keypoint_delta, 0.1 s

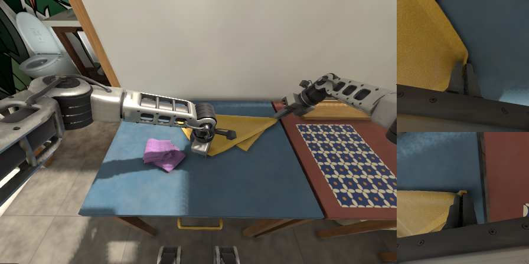R 356 467 487, -37 90 24, 93 36 7, 4. L 23 490 311, 4 99 10, -34 11 -93, 6. Base. Head 0 50. Camera 622, 0 77 64, 100 0 0

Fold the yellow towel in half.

R498478485508504503500501497 L495480500506499492505499501 B500500500 E500500
